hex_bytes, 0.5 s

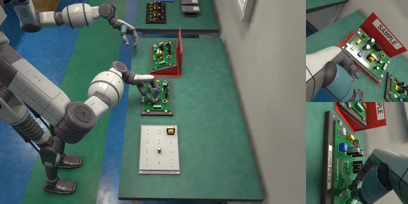R 23 1068 1035, 53 71 -47, 72 -8 69, 2, tips 21 41 153, 24 72 155, 9 55 79. L -125 1021 1445, 24 41 -88, -79 -44 -42, 30, tips 22 -33 153, 30 -83 154, 6 -83 154. Base. Camera 1122, 1 73 69, 100 -1 0

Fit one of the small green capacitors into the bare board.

8317F98327E880381DFFF800800800800800800800800800800800800800800800BEE800800800800800800800800800800800800
